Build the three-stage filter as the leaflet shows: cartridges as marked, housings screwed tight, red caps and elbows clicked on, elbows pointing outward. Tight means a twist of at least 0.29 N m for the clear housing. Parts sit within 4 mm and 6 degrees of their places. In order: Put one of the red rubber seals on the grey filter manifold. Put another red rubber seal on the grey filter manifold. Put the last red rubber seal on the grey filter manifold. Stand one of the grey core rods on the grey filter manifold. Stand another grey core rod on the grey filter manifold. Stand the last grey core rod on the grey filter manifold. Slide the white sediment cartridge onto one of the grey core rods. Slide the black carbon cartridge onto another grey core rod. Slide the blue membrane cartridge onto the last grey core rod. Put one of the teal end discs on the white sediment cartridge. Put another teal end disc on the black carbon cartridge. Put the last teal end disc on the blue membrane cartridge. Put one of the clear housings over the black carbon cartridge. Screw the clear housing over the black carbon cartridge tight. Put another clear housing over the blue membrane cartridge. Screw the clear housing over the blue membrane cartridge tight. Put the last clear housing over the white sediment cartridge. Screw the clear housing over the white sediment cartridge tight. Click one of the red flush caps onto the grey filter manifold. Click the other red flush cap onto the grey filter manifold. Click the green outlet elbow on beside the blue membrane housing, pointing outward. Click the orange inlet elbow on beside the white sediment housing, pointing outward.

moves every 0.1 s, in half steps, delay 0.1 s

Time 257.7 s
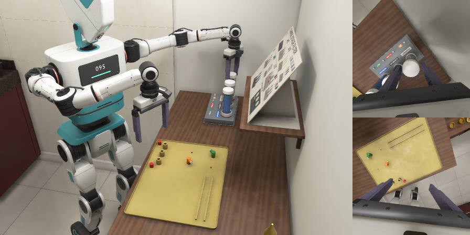C532 R473685516500600500429500429128e403639499 L574701684500600500566500575069e500645688

L500500500500582500500
L501500503501602498500
L501500503500604500500
L501500503500604500493
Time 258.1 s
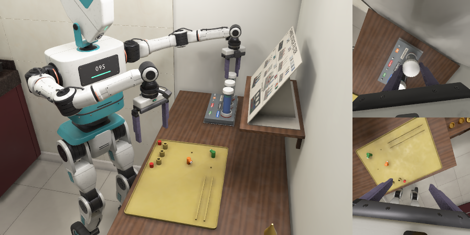C532 R473685516500600500429500429128e403639499 L574701684500600500593500536057e500645689

L501500503500604500504
L501500503500604500500
L501502503500604500500
L502502501500604500500
